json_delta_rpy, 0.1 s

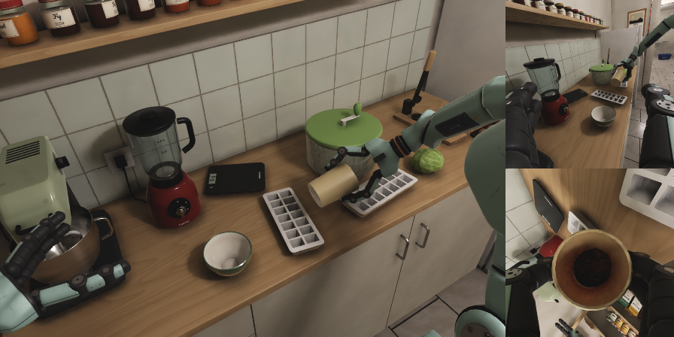R 592 -318 142, 44 67 -60, -77 -6 -63, 76, tips 0 -48 176, 15 49 178, -15 52 178. L 505 342 354, 45 -89 -7, -89 -45 -5, 152, tips 0 92 177, 15 -91 178, -15 -91 178. Camera -21 238 806, 73 -33 -59, -47 -88 -9

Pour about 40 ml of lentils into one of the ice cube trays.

{"right": {"position": {"x": -0.7, "y": -8.6, "z": -7.6}, "rotation": {"roll": 1.4, "pitch": -0.2, "yaw": -2.4}, "grip": 0.40}}
